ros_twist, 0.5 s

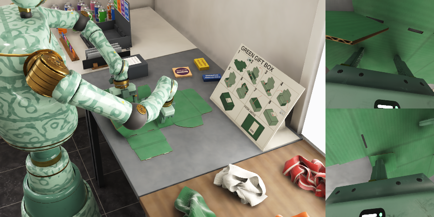R 502 -57 846, 1 25 -97, 1 97 25, 0. L 387 84 837, 0 -28 -96, 100 -1 0, 86. Base. Camera -76 -1302 1903, 34 73 -59, 90 -43 -1

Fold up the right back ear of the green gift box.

right_twist: {linear: {x: -0.002, y: -0.011, z: 0.075}, angular: {x: -0.16, y: 0.01, z: 0.00}}
right_gripper: {position: 0.000}
left_twist: {linear: {x: 0.000, y: 0.000, z: 0.000}, angular: {x: 0.00, y: 0.00, z: 0.00}}
left_gripper: {position: 0.086}
cmd_vel: {linear: {x: 0.000, y: 0.000}, angular: {z: 0.000}}
